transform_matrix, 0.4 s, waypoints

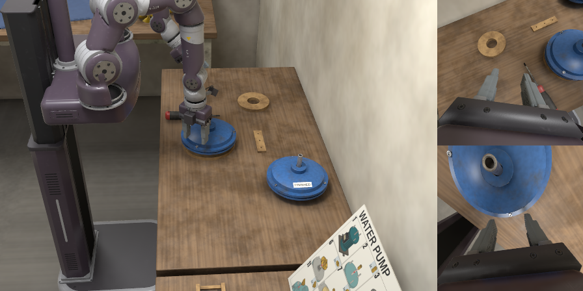R 322 -77 93, 1 3 -100, 84 -54 -1, 56. L 357 244 160, 62 -23 -75, -53 -83 -19, 46. Base. Camera 261 -1403 1080, 8 79 -61, 100 -9 2
right matrix: 0.542 0.840 0.010 0.322 0.840 -0.542 0.033 -0.077 0.033 -0.009 -0.999 0.093; gripper: 0.056
left matrix: 0.575 -0.530 0.623 0.357 -0.516 -0.826 -0.226 0.244 0.635 -0.191 -0.749 0.160; gripper: 0.046
base: 0.000 0.000 0.000

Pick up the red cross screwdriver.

right matrix: 0.187 0.980 0.068 0.337 0.962 -0.196 0.188 -0.060 0.198 0.031 -0.980 0.134
left matrix: 0.392 -0.738 0.549 0.351 -0.800 -0.568 -0.193 0.232 0.454 -0.364 -0.813 0.146
